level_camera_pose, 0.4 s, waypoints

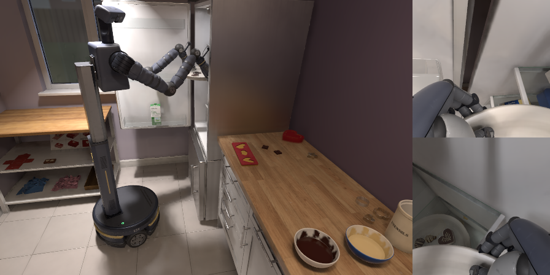R 67 391 1743, 36 70 62, 53 39 -75, 0, tips 17 40 123, 20 54 123, 4 50 117, -12 50 118, -25 51 105. L -90 391 2056, 71 70 -8, 29 -40 -87, 0, tips 18 -40 123, 23 -52 123, 5 -50 117, -12 -50 118, -25 -50 106. Base. Camera 764, 1 45 89, 100 -2 0
R517598686536570562553539425000t500500500i500500500m500500500r500500500l500500500 L477598764571570492529460413000t500500500i500500500m500500500r500500500l500500500 B500500500

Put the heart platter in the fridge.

R516597685537570561552539424000t505540474i499479488m501485488l501500500 L477597764571570493530461413000t503460474i496517490m500516488 B568499487
